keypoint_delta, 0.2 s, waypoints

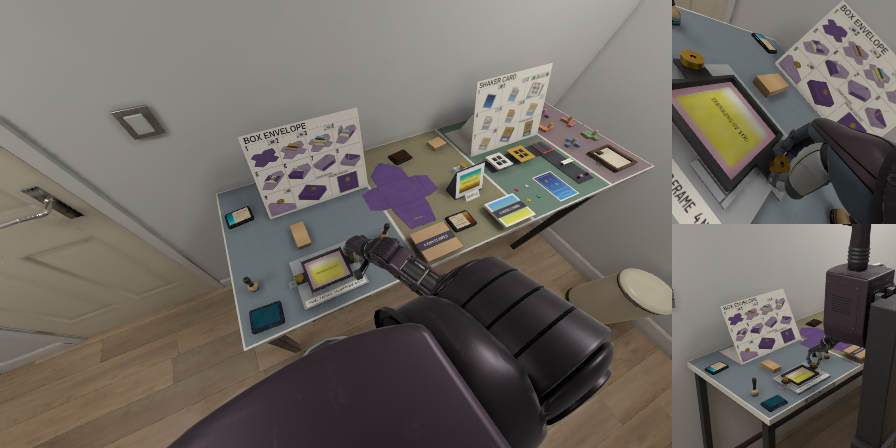R 55 674 306, 0 100 -1, -57 1 82, 17, tips 12 26 104, 20 55 105, 5 56 105, -8 34 52, -17 33 47. Base. Head -29 57. Camera 712, 0 84 54, 100 0 0

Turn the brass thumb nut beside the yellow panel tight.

R501498500484500500519499503t500499500i500501500m501502500r500500501l500499501 B500500500
